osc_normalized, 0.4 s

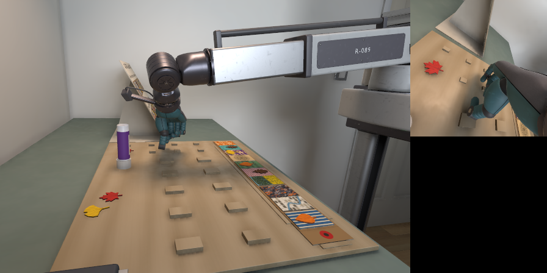R 690 -182 892, 0 4 -100, -38 -92 -3, 22, tips 17 19 106, 17 77 106, 7 36 87, -8 31 78, -18 32 70. Base. Camera 830 454 1100, -37 -89 -26, -93 36 5

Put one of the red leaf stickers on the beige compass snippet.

[0.455, -0.127, -0.011, -0.087, 0.022, 0.422, 0.53, 0.000, 0.000, 0.000, 0.000, 0.000, 0.000, 0.000, 0.000, 0.000, 0.000, 0.000, 0.000, 0.000, 0.000, 0.000, 0.000, 0.000, 0.000]
